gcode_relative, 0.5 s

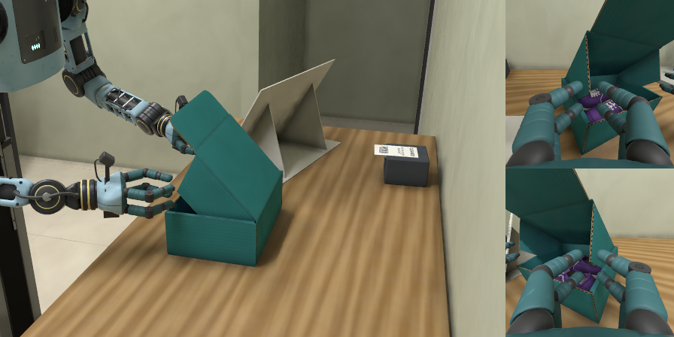R 433 -207 149, 94 35 -6, 34 -93 -14, 19, tips 19 -18 131, 19 18 131, -19 19 131, -19 -17 131. L 472 59 149, 80 -60 -7, -59 -80 14, 20, tips 18 18 131, 19 -18 131, -19 -18 131, -19 18 131. Base. Camera 709 -1193 636, -9 91 -40, 99 11 1

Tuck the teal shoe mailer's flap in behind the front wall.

T1 G91 G1 X12.0 Y-71.5 Z2.2 A0.2 B7.3 C-5.5 S39.7
T1 M100 (thumb) 0.0 -10.3 0.0
T1 M100 (index) 0.0 9.8 0.0
T1 M100 (middle) 0.0 8.8 -0.3
T1 M100 (ring) 0.0 -10.8 0.7
T2 G91 G1 X0.4 Y48.9 Z29.2 A7.8 B2.9 C0.7 S27.9
T2 M100 (thumb) 0.0 3.9 0.0
T2 M100 (index) 0.0 -3.8 0.1
T2 M100 (middle) 0.0 -4.1 -0.3
T2 M100 (ring) 0.0 3.8 0.1
